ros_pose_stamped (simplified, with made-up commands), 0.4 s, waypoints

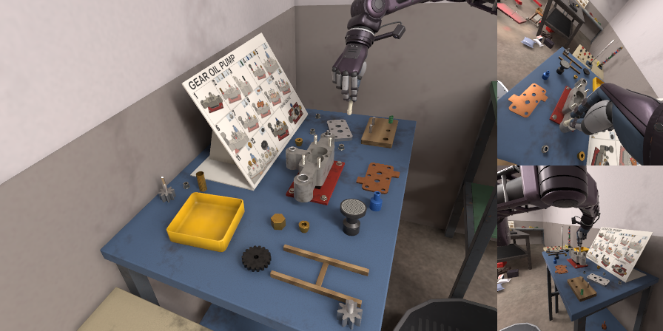R 464 -129 174, 0 0 -100, 20 98 0, 1, tips 13 30 105, 20 43 106, 6 46 105, -8 35 51, -18 34 46. Base. Camera 357 645 518, 38 -73 -57, -91 -40 -10
pose: {position: {x: 0.4636, y: -0.1290, z: 0.1743}, orientation: {x: -0.101, y: -0.995, z: 0.002, w: 0.000}}
gripper: {position: 0.0013}
thumb: {thumb_x: 0.0132, thumb_y: 0.0305, thumb_z: 0.1049}
index: {index_x: 0.0195, index_y: 0.0426, index_z: 0.1056}
middle: {middle_x: 0.0056, middle_y: 0.0462, middle_z: 0.1049}
ring: {ring_x: -0.0080, ring_y: 0.0346, ring_z: 0.0510}
little: {little_x: -0.0179, little_y: 0.0339, little_z: 0.0464}
base: {forward: 0.0000, left: 0.0000, turn_left: 0.000}

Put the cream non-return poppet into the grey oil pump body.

pose: {position: {x: 0.5479, y: -0.0478, z: 0.1743}, orientation: {x: -0.107, y: -0.994, z: -0.002, w: -0.002}}
gripper: {position: 0.0000}
thumb: {thumb_x: 0.0141, thumb_y: 0.0374, thumb_z: 0.1019}
index: {index_x: 0.0199, index_y: 0.0424, index_z: 0.1046}
middle: {middle_x: 0.0053, middle_y: 0.0445, middle_z: 0.1041}
ring: {ring_x: -0.0080, ring_y: 0.0346, ring_z: 0.0499}
little: {little_x: -0.0179, little_y: 0.0338, little_z: 0.0454}
